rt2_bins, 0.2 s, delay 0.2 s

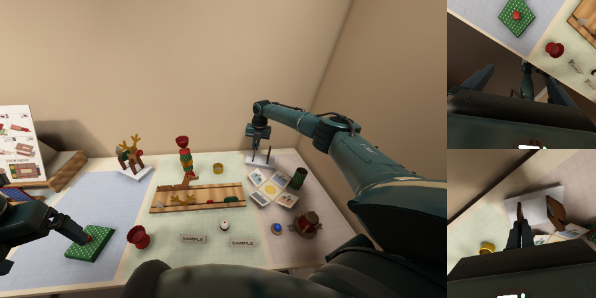R 584 -416 94, 0 0 -100, -63 -78 0, 5. L 340 248 218, 0 0 -100, 0 -100 0, 110. Base. Head -24 39. Camera 107 -34 560, 71 -31 -63, -40 -92 0

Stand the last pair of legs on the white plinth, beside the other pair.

0 128 128 128 127 127 128 200 128 128 128 128 128 128 0 128 128 128 128 128
